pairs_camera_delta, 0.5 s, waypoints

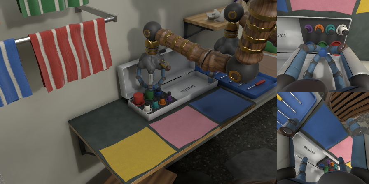R 417 -95 1262, 5 86 52, -80 34 -50, 195, tips 0 -110 179, 109 0 179, 0 109 179, -109 0 179. L 61 -33 1302, 0 82 57, -10 56 -82, 27, tips 0 23 179, 23 0 178, 1 -24 179, -24 -1 179. Base. Camera 1541, -5 -85 -52

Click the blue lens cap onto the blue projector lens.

R: position x=+0 y=+0 z=+0 | L: position x=+41 y=-17 z=+48 rotation rx=+0.2 ry=-0.4 rz=-0.8 grip=-15 thumb thumb_x=+0 thumb_y=-20 thumb_z=-12 index index_x=-27 index_y=+1 index_z=-16 middle middle_x=-1 middle_y=+30 middle_z=-18 ring ring_x=+28 ring_y=-1 ring_z=-17 | base forward=+0 left=+0 turn_left=+0.0
